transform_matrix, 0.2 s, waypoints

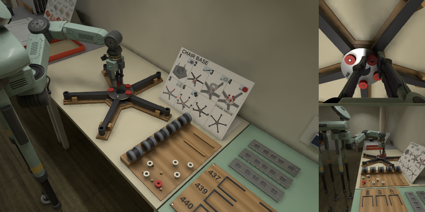R 630 -11 83, 1 0 -100, 95 30 1, 27. Base. Camera 40 -884 828, 55 51 -66, 71 -70 6
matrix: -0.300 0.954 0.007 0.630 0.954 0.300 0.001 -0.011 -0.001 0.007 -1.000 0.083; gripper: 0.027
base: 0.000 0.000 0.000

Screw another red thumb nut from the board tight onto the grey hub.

matrix: -0.104 0.995 0.000 0.630 0.995 0.104 -0.005 -0.011 -0.005 0.000 -1.000 0.082; gripper: 0.017
